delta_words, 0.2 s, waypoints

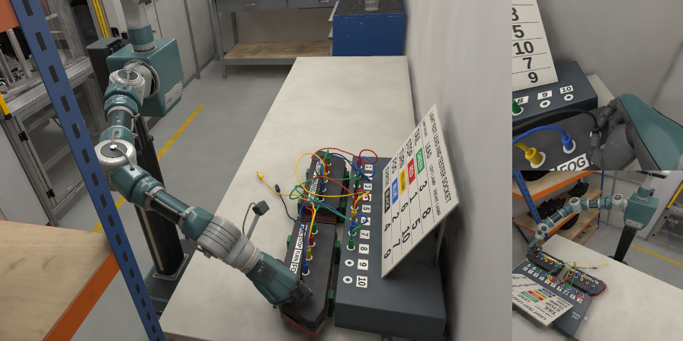R 34 713 593, 49 81 32, 57 -2 -82, 4, tips 19 33 106, 18 59 107, 7 45 63, -10 43 55, -22 42 50. Base. Camera 788, -5 55 83, 100 10 0

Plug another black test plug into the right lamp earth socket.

R left 6 up 8 near 5 tipaway 0 open 6t499495500i499507500m500499502r500499502l500499501 B500500500
